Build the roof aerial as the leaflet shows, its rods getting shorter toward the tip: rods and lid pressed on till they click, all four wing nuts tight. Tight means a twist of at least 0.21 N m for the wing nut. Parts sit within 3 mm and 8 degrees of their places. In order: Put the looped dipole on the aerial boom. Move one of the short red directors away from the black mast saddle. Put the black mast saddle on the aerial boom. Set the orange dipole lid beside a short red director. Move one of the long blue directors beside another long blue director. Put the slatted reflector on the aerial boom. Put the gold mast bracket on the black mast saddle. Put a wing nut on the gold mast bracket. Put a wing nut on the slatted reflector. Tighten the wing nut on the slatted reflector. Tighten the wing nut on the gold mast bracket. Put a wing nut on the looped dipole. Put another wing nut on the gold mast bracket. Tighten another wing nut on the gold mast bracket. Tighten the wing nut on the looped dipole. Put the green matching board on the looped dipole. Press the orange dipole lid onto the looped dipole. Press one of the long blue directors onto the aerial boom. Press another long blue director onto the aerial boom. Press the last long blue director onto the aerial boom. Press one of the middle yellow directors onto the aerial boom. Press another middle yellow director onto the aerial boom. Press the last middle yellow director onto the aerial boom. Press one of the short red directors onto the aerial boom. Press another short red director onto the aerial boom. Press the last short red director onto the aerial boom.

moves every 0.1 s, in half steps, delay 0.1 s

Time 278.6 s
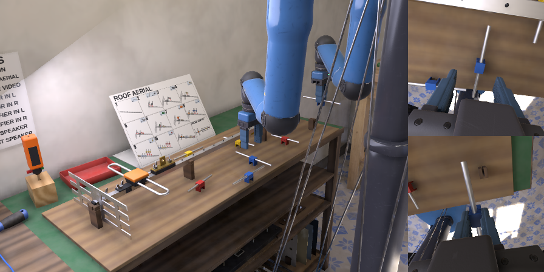C522 R616625637500600500571500570019e622588560 L537643569499600499573501568062e546587490

L500512500
hold
L500500500
R500500500
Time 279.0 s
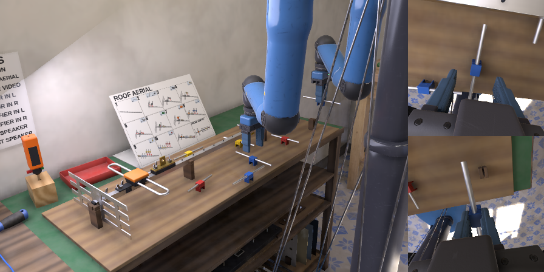C522 R616625637500600500571500570019e622588560 L538646570500600500573500568062e546587491

hold
hold
hold
R502500498
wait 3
L500510498500500500474
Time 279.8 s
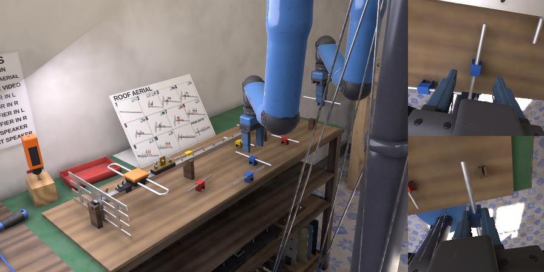C522 R616625636500600500571500570019e622588560 L538646570500600500573500568062e546587491

L500524498
L500538498
L500546500
L500540500
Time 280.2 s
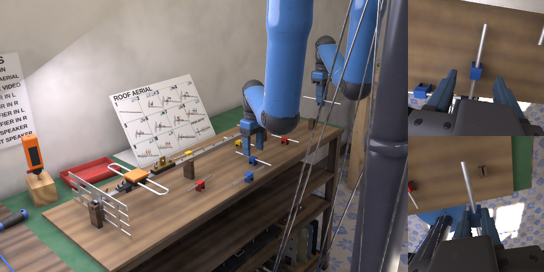C522 R616625637500600500571500570019e622588560 L538651570500600499573500568062e546587491

L500526500
L500512500
hold
L500500498
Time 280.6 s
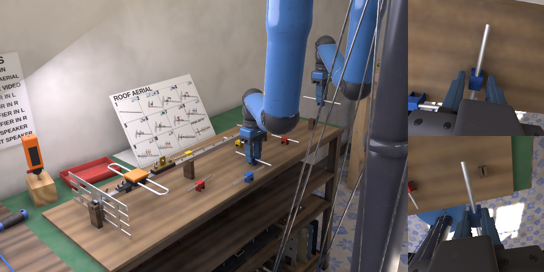C522 R616625637500600500571500570019e622588560 L538657570500600499573500568036e546587491

hold
L500500500502500500464
hold
hold
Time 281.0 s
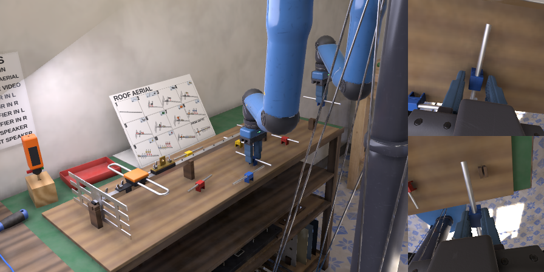C522 R616625637500600500571500570019e622588560 L538657569500600500573500568036e546587491

hold
hold
hold
hold
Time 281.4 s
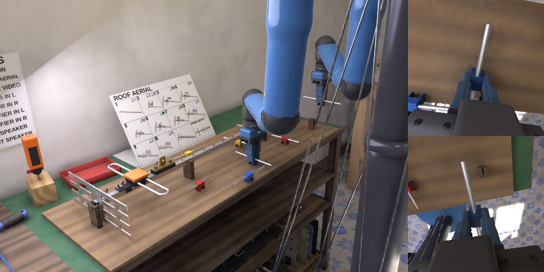C522 R616625637500600500571500570019e622588560 L538657569500600500573500568020e546587491

hold
L500498500
L500490500
L500480500
L500462498
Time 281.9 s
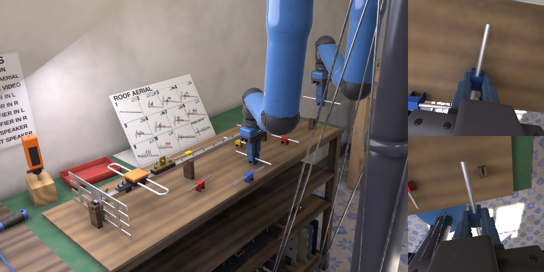C522 R616625637500600500571500570019e622588560 L538656570500600501573500568019e546587490

L498442498
L492424497
L485416493
L466424486498498500500
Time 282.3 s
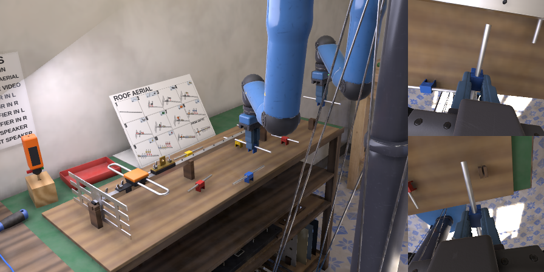C522 R616625637500600500571500570019e622588560 L537642569500600501573499568019e546587489

L445442476
L420466468
L403486461500498500500
L392496455
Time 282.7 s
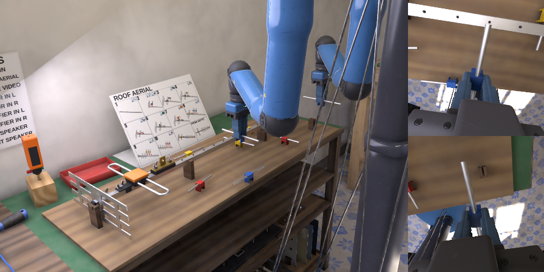C522 R616625637500600500571500570019e622588560 L523631563501600501572499569019e545587488

L386502452500498502500
L384506454498496502500
L386506454
L392508457500498502500
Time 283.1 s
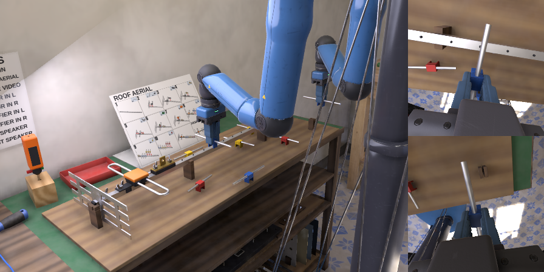C522 R616625636500600500571500570019e622588560 L498631553501600501571499571019e542587488

L401512461500498502500
L419514466
L439514475500498502500
L464514486
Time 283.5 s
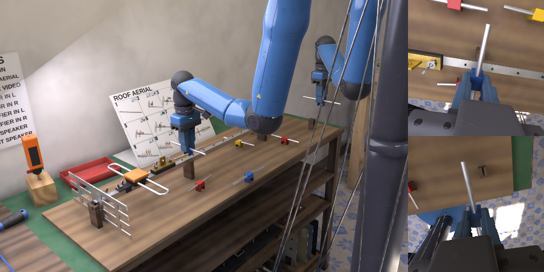C522 R616625637500600500571500570019e622588560 L478634545501600501570499571019e536586490

L483512493
L494506497
hold
hold
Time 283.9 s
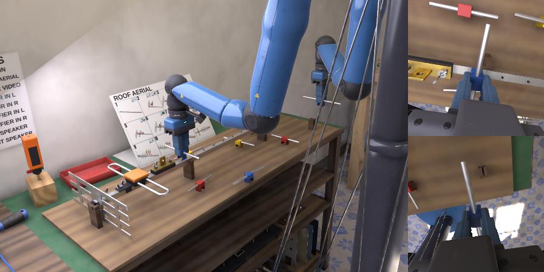C522 R616625637500600500571500570019e622588560 L475636544500600501570499572019e534586491

hold
L500502500
L500504498
L500506498
L500508498
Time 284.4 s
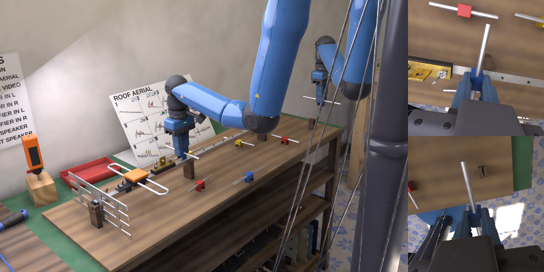C522 R616625637500600500571500570019e622588560 L475636544500600501570499572019e534586491

L500508500498498500500
L500510500
L500510500
L500508500
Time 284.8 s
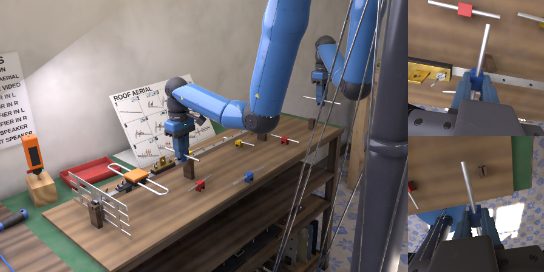C522 R616625637500600500571500570019e622588560 L475638544501600500569500572019e534586491

L500508500
L500510500
L502510498
L502508500
